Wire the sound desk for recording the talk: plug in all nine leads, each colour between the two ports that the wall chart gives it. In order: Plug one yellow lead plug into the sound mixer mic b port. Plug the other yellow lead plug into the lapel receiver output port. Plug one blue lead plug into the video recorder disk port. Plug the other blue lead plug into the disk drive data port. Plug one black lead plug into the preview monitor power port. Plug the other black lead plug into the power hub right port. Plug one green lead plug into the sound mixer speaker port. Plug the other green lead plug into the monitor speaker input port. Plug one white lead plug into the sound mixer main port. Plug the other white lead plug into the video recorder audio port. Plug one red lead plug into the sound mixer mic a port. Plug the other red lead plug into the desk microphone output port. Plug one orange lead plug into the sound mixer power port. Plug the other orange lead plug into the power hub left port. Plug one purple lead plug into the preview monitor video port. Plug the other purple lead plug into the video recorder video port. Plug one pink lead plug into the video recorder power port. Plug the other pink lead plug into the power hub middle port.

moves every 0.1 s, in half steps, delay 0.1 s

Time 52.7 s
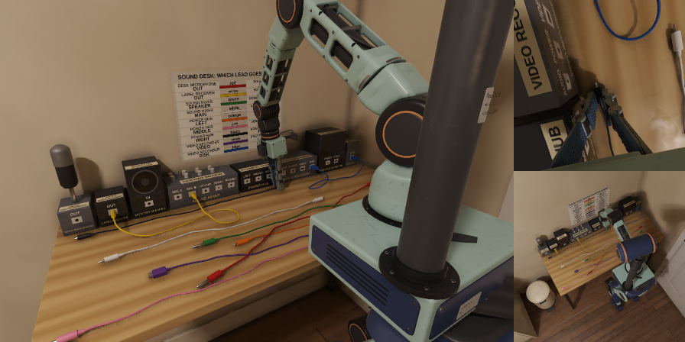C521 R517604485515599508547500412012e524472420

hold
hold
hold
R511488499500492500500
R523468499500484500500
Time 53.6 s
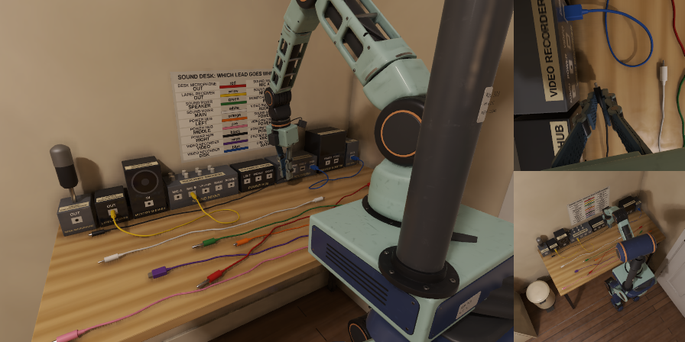C521 R529591486513598512567500425012e536461417

R579480534500464500500
R584492540500464500500
R588496541500464500500
R587496543500464500500
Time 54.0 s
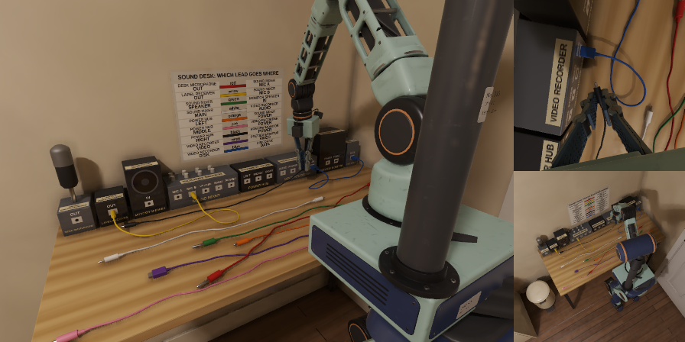C521 R547588494509599514584500446012e551460420

R587496543502464501500
R585498542503464499500
R587496543503464499500
R587496543500464500500
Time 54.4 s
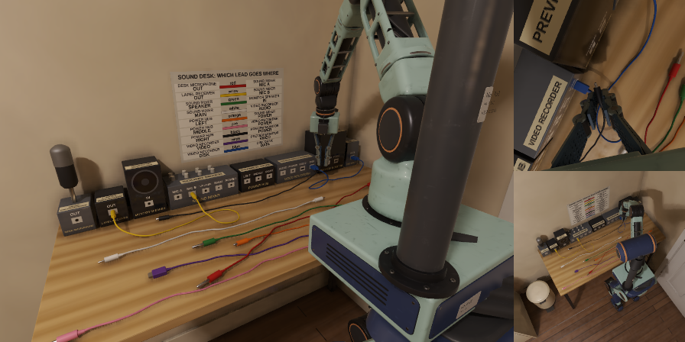C521 R566587503505598517596500471012e566462425

R587496543500464500500
R586496540502464501500
R586496540502464501500
R587496543502464501500
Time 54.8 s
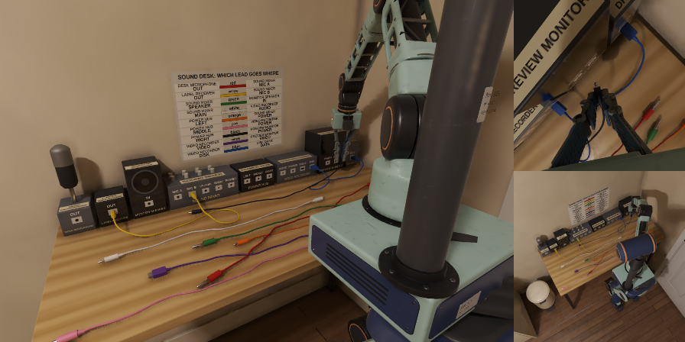C521 R586587512500598517600500499012e582468428

R587496543500464500500
R579496536501464498500
R528498511503466499500
R471500484503470499500
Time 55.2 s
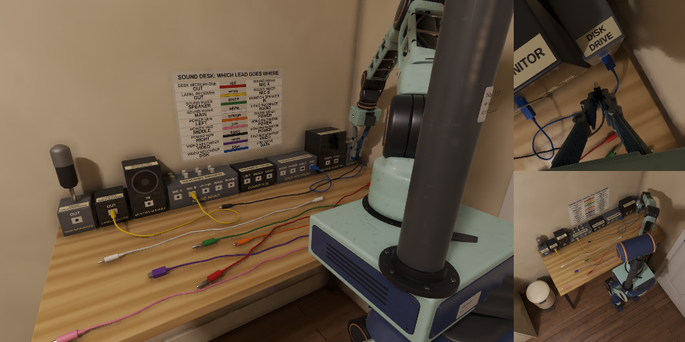C521 R600586519495599516597501526012e594476430

R429498465503472499500e492470480
R415502458500474500500
R421514466498482499500
R431528480497486501500
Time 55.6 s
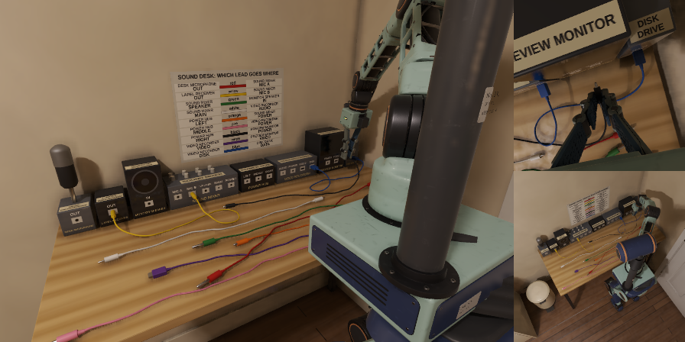C521 R583587511493598517590499543012e590470427

R454536500497492501500
R473536512
R489524515
R496510511
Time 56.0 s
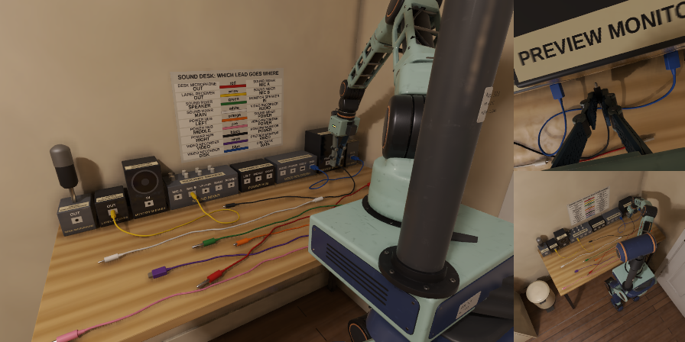C521 R576594513492599515589500546012e587474431

R499500508
hold
hold
hold
R498502508
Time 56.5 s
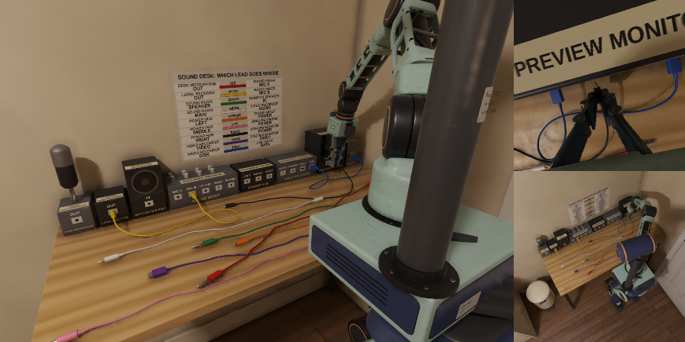C521 R576594514492598515589500546012e587474432

R496506513
R494504517
R493500517
R491498514
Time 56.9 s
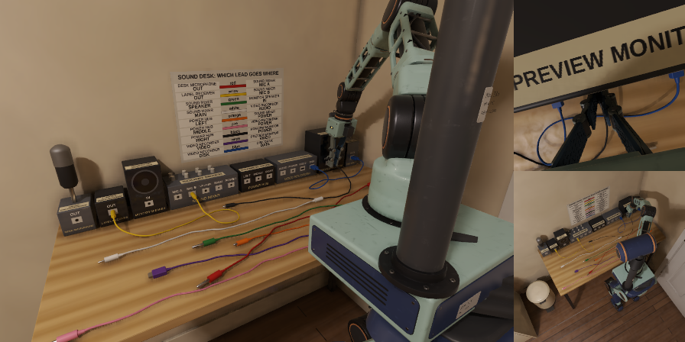C521 R576595516493599515589500546012e586477434

R488498517
R487498521
R484498524
hold
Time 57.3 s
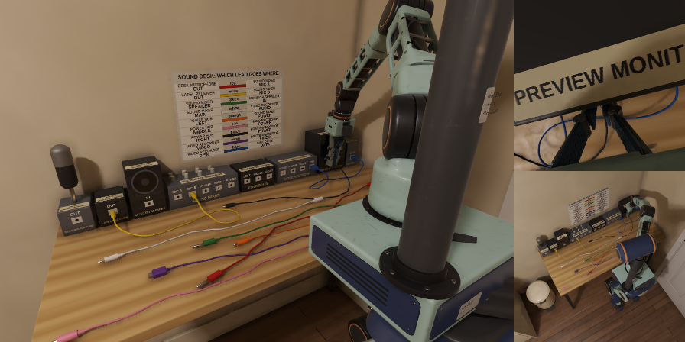C521 R575595518493599514589500546012e585479435

R489498513
R494500504
R500502494
R501502492
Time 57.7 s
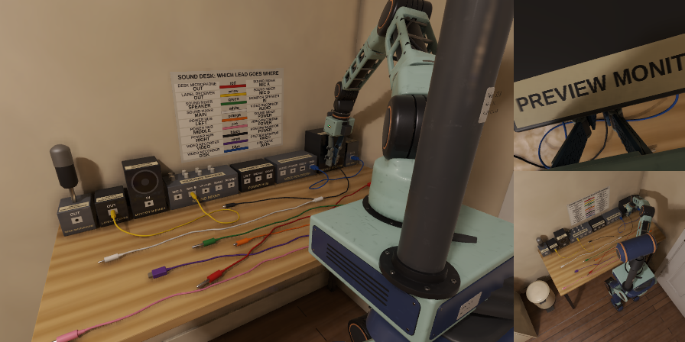C521 R575595518493599515589500546012e586477434

hold
hold
R499500496498500499510
R499498496
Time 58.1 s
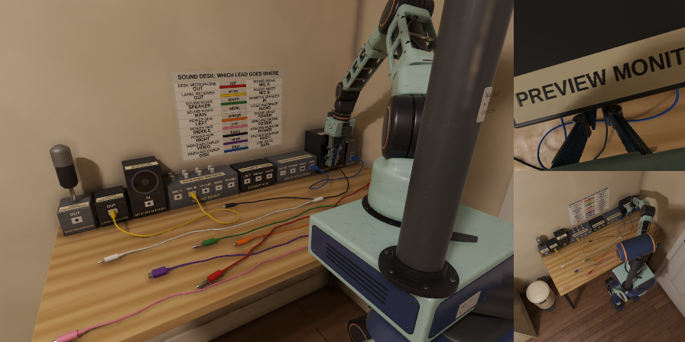C521 R575595518492598516589499546013e586477434

R501480492
R502460486500498500500
R486450466500490500500
R462454448499480502500
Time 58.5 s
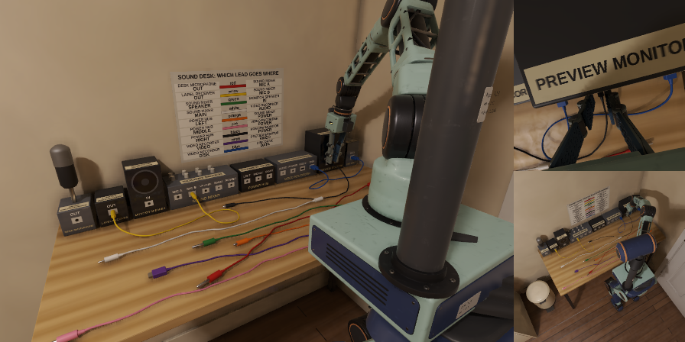C521 R574588514492598516587499549022e586471430

R441472437500472500500
R427492432500466500500
R419500432498464499500
R417500431498464499500
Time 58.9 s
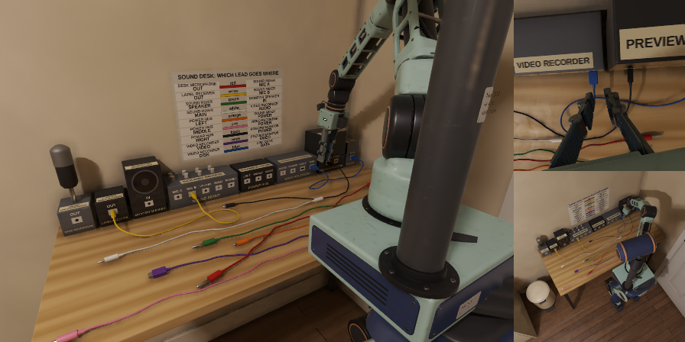C521 R559584500489598514573499568022e582462422

R414500434497464501500e488482484
R413502438497462501500
R411502444500462500500
R407502445500464500500
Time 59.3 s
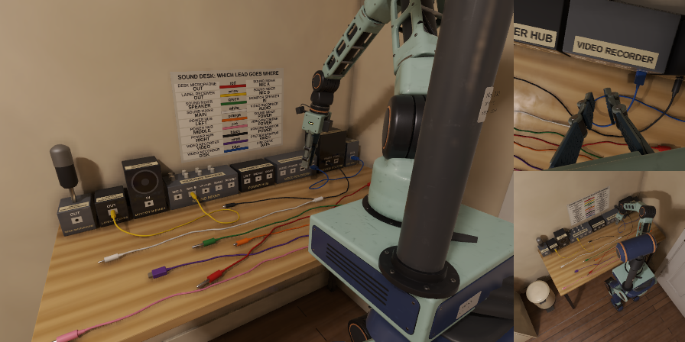C521 R539585486486598510551499586022e578458419

R406502446497464501500
R407502449497464501500
R407504449500464500500
R405504448500462500500
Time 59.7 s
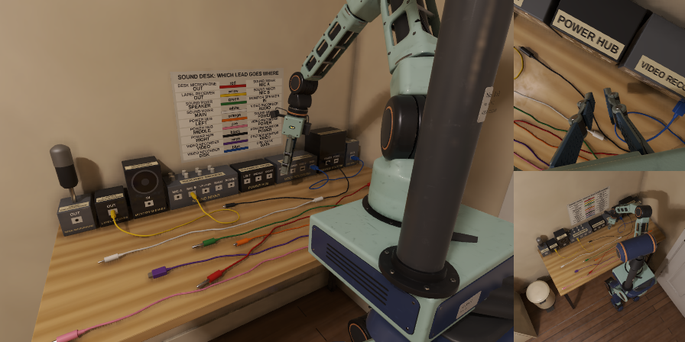C521 R519585475484599505526499597022e570458420

R407504451499462502500
R405502450499464502500
R407502449500464500500
R405504448500464500500e460518519
